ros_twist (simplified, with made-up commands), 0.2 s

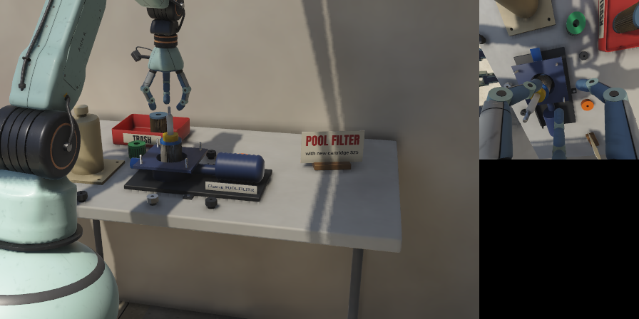R 509 85 946, -3 3 -100, 88 -46 -4, 61, tips 0 -39 147, 33 19 147, -33 19 146. Base. Camera -736 -735 1389, 83 41 -38, 44 -90 -1

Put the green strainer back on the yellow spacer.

twist: {linear: {x: 0.080, y: 0.144, z: -0.144}, angular: {x: -0.05, y: -0.04, z: 0.53}}
gripper: {position: 0.061}
thumb: {thumb_x: 0.000, thumb_y: 0.000, thumb_z: 0.000}
index: {index_x: 0.000, index_y: 0.000, index_z: 0.000}
middle: {middle_x: 0.000, middle_y: 0.000, middle_z: 0.000}
cmd_vel: {linear: {x: 0.000, y: 0.000}, angular: {z: 0.00}}
